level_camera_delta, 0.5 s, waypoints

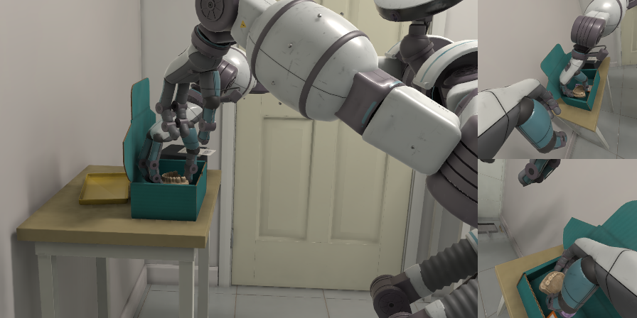R -138 349 1151, 1 100 -3, -86 -1 -51, 50, tips 22 21 153, 30 92 155, 5 92 155. L -80 204 968, 1 100 1, 72 0 -69, 40, tips 21 -28 153, 30 -88 154, 6 -88 154. Base. Camera 431, 1 25 97, 100 -3 0

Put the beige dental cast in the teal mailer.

R500555501500500501485t500507499i500495499m500498500 L500500500500500500501t500500500i500500500m500500500 B500500500
